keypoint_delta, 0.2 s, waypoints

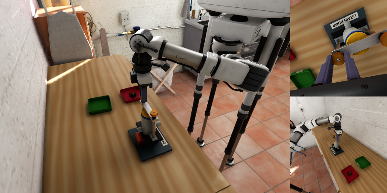R -17 423 568, 0 100 -1, 21 -1 -98, 24. Base. Camera 1561, -1 60 80, 100 2 0

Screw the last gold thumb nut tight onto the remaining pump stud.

R499499501498500517504500482 B500500500
